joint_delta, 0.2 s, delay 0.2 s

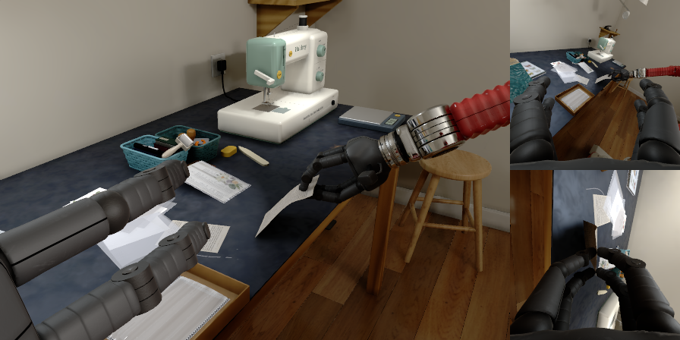R joints 44 100 -60 129 27 -19 63, 508 -403 848, 81 23 -54, 52 15 84, 0, tips 18 -5 148, 18 10 148, -18 8 148, -18 -8 148. L joints 34 40 14 143 -85 75 -73, 411 159 1085, 46 -86 -21, -81 -50 30, 126, tips 18 74 147, 18 -74 147, -18 -74 147, -18 74 147. Torso joints 306. Camera 207 275 1226, 48 -77 -42, -85 -53 0

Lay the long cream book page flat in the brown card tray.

R405496701489805417268500t500507497i500493497m500494498r500506497
